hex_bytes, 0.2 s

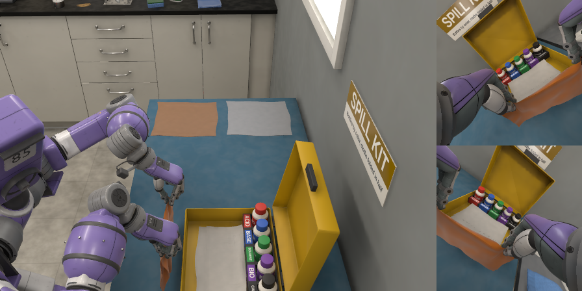R -133 866 673, 0 100 0, 100 0 1, 0, tips 14 40 125, 25 49 125, 8 53 126, -10 43 55. L -136 866 853, 0 100 0, -100 0 -1, 0, tips 15 -37 125, 23 -48 125, 5 -48 126, -10 -43 56. Base. Camera 1838, 0 62 78, 100 0 0

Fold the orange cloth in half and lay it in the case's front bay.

7F28138988007FD7E3FFF8008008008008008008008008008008008008037F0897800800800FFB800800800800800800800800800800800800800800800
